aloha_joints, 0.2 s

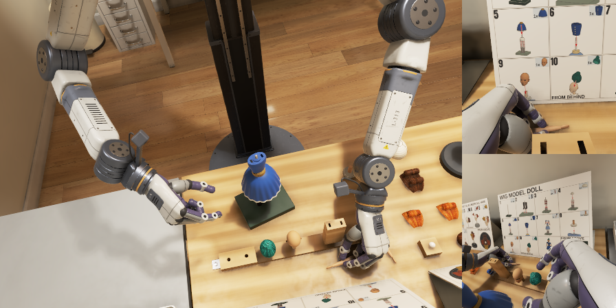R joints 7 40 -27 95 88 -34 9, 506 -142 192, -7 82 -57, 100 9 0, 29, tips 15 16 124, 15 77 125, 6 44 74, -10 40 66, -21 40 59. L joints 42 23 -83 50 -8 -11 124, 638 123 17, 17 -54 -83, -96 -27 -2, 0, tips 15 -35 124, 17 -53 126, 6 -44 70, -9 -40 62, -21 -39 56. Torso joints 866. Base. Camera 855 -56 861, -57 -3 -82, 16 97 -15
[0.729, 0.395, -1.452, 0.866, -0.133, -0.195, 2.169, 0.00, 0.015, -0.035, 0.124, 0.017, -0.053, 0.126, 0.006, -0.044, 0.070, -0.009, -0.040, 0.062, -0.021, -0.039, 0.056, 0.127, 0.690, -0.473, 1.650, 1.535, -0.593, 0.159, 0.30, 0.015, 0.016, 0.124, 0.015, 0.077, 0.125, 0.006, 0.044, 0.074, -0.010, 0.040, 0.066, -0.021, 0.040, 0.059, 0.866, 0.000, 0.000, 0.000]

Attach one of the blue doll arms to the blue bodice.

[0.763, 0.437, -1.495, 0.949, -0.078, -0.239, 2.158, 0.00, 0.016, -0.047, 0.121, 0.018, -0.041, 0.121, 0.006, -0.044, 0.067, -0.010, -0.040, 0.060, -0.020, -0.039, 0.055, 0.126, 0.691, -0.473, 1.651, 1.534, -0.593, 0.159, 0.30, 0.016, 0.016, 0.124, 0.015, 0.077, 0.125, 0.006, 0.044, 0.073, -0.010, 0.040, 0.066, -0.021, 0.040, 0.059, 0.866, 0.000, 0.000, 0.000]
